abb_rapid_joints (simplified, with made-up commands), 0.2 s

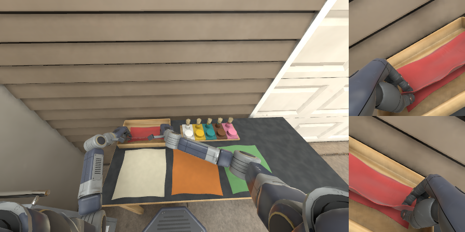R joints 14 45 -83 76 1 -52 79, 562 65 37, 20 26 -94, 97 6 22, 0, tips 11 39 124, 17 52 125, 6 44 67, -10 42 59, -22 41 53. L joints 52 17 -38 86 39 -58 -20, 548 266 37, 17 -25 -95, -98 7 -19, 0, tips 14 -37 125, 16 -52 126, 6 -43 67, -10 -41 58, -22 -41 53. Torso joints 609. Base. Camera 114 -2 672, 70 -3 -72, -4 -100 0
T_ROB_R: MoveAbsJ [14.2,45.0,-83.5,76.5,1.1,-51.5,79.0], v10, fine, tool0;
T_ROB_R: g_MoveTo 0.0;
T_ROB_R: Set_thumb [10.9,39.1,124.1];
T_ROB_R: Set_index [17.2,51.8,124.6];
T_ROB_R: Set_middle [6.4,43.7,66.9];
T_ROB_R: Set_ring [-10.0,41.8,58.8];
T_ROB_R: Set_little [-22.1,40.7,52.9];
T_ROB_L: MoveAbsJ [51.8,17.5,-37.8,86.1,39.5,-58.1,-20.3], v10, fine, tool0;
T_ROB_L: g_MoveTo 0.0;
T_ROB_L: Set_thumb [14.0,-37.2,124.8];
T_ROB_L: Set_index [16.5,-52.2,125.8];
T_ROB_L: Set_middle [6.5,-43.3,67.3];
T_ROB_L: Set_ring [-9.9,-41.4,58.5];
T_ROB_L: Set_little [-21.6,-40.8,53.0];
Set_torso [609.5];
Set_base [0.0,0.0,0.0];

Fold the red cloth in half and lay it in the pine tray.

T_ROB_R: MoveAbsJ [14.1,45.0,-83.5,76.4,1.0,-51.5,79.1], v10, fine, tool0;
T_ROB_R: g_MoveTo 12.3;
T_ROB_R: Set_thumb [15.4,28.1,124.4];
T_ROB_R: Set_index [14.6,66.7,126.1];
T_ROB_R: Set_middle [6.4,43.0,73.4];
T_ROB_R: Set_ring [-10.0,39.9,64.1];
T_ROB_R: Set_little [-21.1,38.9,59.1];
T_ROB_L: MoveAbsJ [51.8,17.5,-37.8,86.1,39.5,-58.1,-20.4], v10, fine, tool0;
T_ROB_L: g_MoveTo 13.4;
T_ROB_L: Set_thumb [14.5,-27.1,124.1];
T_ROB_L: Set_index [14.7,-67.0,126.0];
T_ROB_L: Set_middle [6.5,-44.1,73.6];
T_ROB_L: Set_ring [-10.0,-40.5,63.2];
T_ROB_L: Set_little [-20.8,-39.1,59.1];
Set_base [0.2,0.2,0.0];
